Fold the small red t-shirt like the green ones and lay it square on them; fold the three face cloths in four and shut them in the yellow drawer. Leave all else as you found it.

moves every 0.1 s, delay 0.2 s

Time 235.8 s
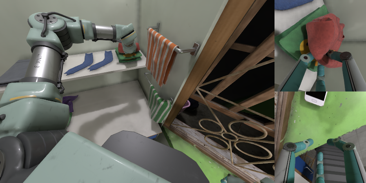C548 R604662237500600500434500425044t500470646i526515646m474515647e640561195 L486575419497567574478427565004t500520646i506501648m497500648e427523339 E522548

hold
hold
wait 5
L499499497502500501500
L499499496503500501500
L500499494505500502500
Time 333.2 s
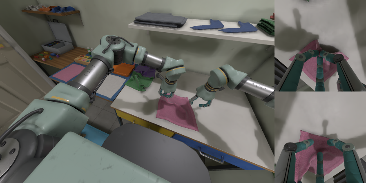C548 R594621339504599511472512405043t500471647i524516647m474514646e624555270 L546617350508598519537480591005t500508647i510493647m491493647e474540342 E522548

R494507518495494501500
R494507517495494501500t500501500i499499500m501500500
R494508517496495501500
R494510515497495501500
R494512513499495500500
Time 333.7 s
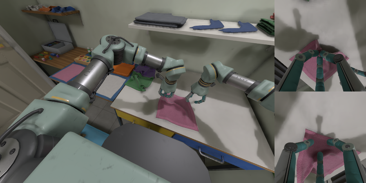C548 R592625347501600503481503402041t500472647i525515647m475514647e616556279 L546617350508598519537479591005t500508647i510493647m491493647e474540342 E522548

R494514511500495500500
R495515510500496500500
R495515508500497500500
R497515505
R498513501
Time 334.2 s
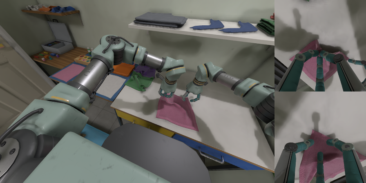C548 R590631353500600500489500401040t500472646i524514647m475514647e608560286 L546617350508598519537479591005t500508647i510493647m491493647e474540342 E522548

R499510500
R499506499
R499503499
hold
R499501499500499500500
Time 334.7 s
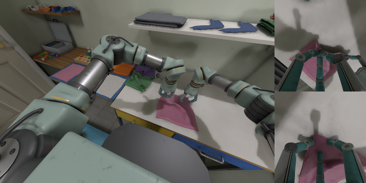C548 R589637355500600500490500401040t500472646i524514647m476514647e605563287 L546617350508598519537479591005t500508647i510493647m491493647e474540342 E522548

hold
hold
Ri501499500
Rt500504500i496497500m504497500
hold
Rt500504500
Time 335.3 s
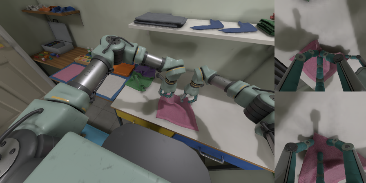C548 R589637355500600500491500400040t500472646i524514647m476514646e605563288 L546617351508598519537479591005t500508647i510493647m491493647e474540342 E522548

Rt500504500i496497500m504498500
Rt500504500i496497500m504498500
Rt500504500i496497500m504498500
Rt500504500i496497500m504498500
Rt500504500i496498500m504498500
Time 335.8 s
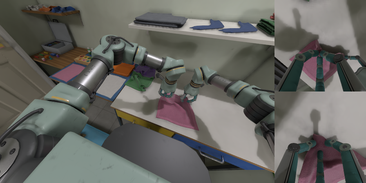C548 R589637355500600500491500400027t500479646i519511646m481511647e605563288 L546617350508598519537479591005t500508647i510493647m491493647e474540342 E522548

Rt500504500i496498500m504498500
Rt500504500i496498500m504498500
Rt500504500i496498500m505498500
Rt500504500i496498500m505498500
Rt500504500i496498500m505497500
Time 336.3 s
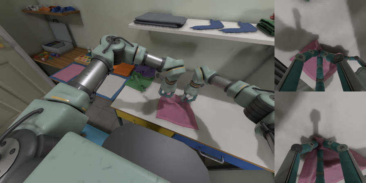C548 R589637355500600500491500400017t500484646i514508646m484509647e605563287 L546617350508598519537479591005t500508647i510493647m491493647e474540342 E522548

Rt500505500i496497500m505497499
Rt500505500i496497500m501499499
Rt500506499i495497499
Rt500503499i494497499
R500502498t500501499i494496500
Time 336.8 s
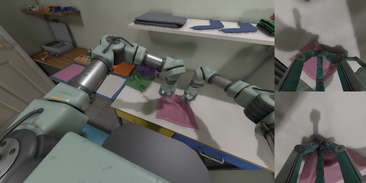C548 R589637355500600500491500400010t500488648i510506647m487507647e605563288 L546617351508598519537479591005t500508647i510493647m491493647e474540342 E522548

Rt500507497i493495496m507496497
Rt500516492i484490488m517490490
Rt500523486i476485479m526486482
Rt500523486i475484479m526485482
hold
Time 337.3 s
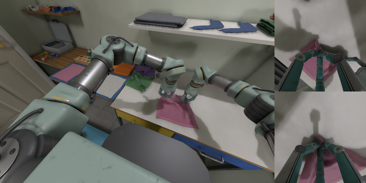C548 R589637355500600500491500400005t500491647i507506647m488507646e605563287 L546617351508598519537479591005t500508647i510493647m491493647e474540342 E522548

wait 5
R501501497500501500500 L500500502499500500500
R502500496500503500500 L502502506498500501500
R505499495500504500500 L504505510497500501500
R507498495500505499500 L506507513496500502500
R508497494500505499500 L506508515496500502500
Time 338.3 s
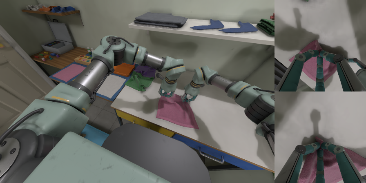C548 R590637355500600500490500401004t500491646i507506647m488507646e606563287 L547617351507598518537481591005t500508647i510493647m491493647e474540342 E522548

R508496494500506500500 L506507516496500502500
R508495494500506500500 L506507515496500501500
R507494495500506500500 L506507515496500501500
R507494494500506500500 L506508515496500501500
R508493493500506500500 L506509514496500502500
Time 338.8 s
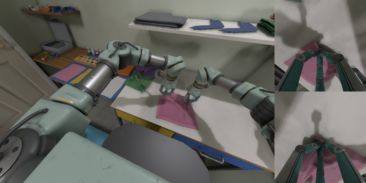C548 R593636352500600500481500402004t500491646i507505647m489507646e609563285 L550622359504599511537489592005t500508647i510493647m491493647e479544341 E522548

R510492492500507500500 L505511513496500502500
R511490492500509500500 L504512511496500502500
R511490492500509500500m525485482 L503511510496500501500
R509490493500508500500 L502510508497500501500
R507492495500506499500 L501507506498500501500
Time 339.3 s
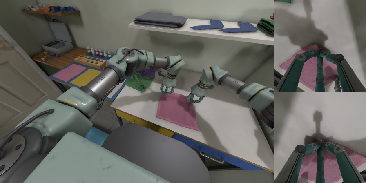C548 R598633349500600500469500405004t500491646i507505647m489507646e612561282 L552627365501600503537496593005t500508647i510493647m491493647e486550339 E522548

R505494496500504499500 L499505504499500501500
L498502502
L497500501500500500500
hold
hold
